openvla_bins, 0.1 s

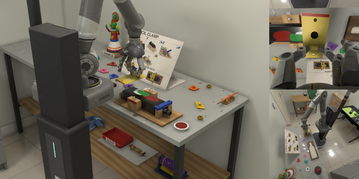R 1 -91 1951, 0 89 45, -64 -34 68, 25, tips 0 -26 175, 30 95 176, 0 22 177, -30 95 176. Base. Camera 950, -1 -89 -45

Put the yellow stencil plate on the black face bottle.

131 130 126 129 125 126 18 128 128 128 128 128 128 128 128 128 128 128 128 128 128 128
